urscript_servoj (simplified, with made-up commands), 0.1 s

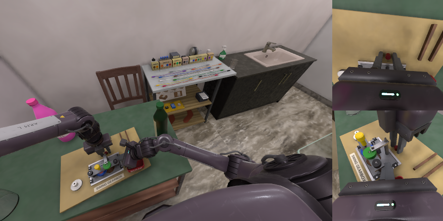R joints 16 24 -47 99 -36 -26 30, 454 83 35, 34 71 -61, 91 -42 1, 0. L joints 91 23 -121 80 -60 6 153, 521 142 24, 0 0 -100, 8 -100 0, 28. Torso joints 703. Base. Camera 125 -32 664, 62 -27 -73, -40 -92 0
right: servoj([0.2820, 0.4227, -0.8167, 1.7213, -0.6206, -0.4600, 0.5225])
right: rq_move(255)
left: servoj([1.5900, 0.4044, -2.1180, 1.3949, -1.0412, 0.1057, 2.6677])
left: rq_move(191)
set_torso([0.703])
set_base([0.000, 0.000, 0.0000])

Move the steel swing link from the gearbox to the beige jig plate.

right: servoj([0.2857, 0.4128, -0.8298, 1.6919, -0.6291, -0.4782, 0.5226])
left: servoj([1.5901, 0.4042, -2.1159, 1.3975, -1.0421, 0.1068, 2.6692])
left: rq_move(190)
set_torso([0.702])
set_base([0.000, 0.000, -0.0004])
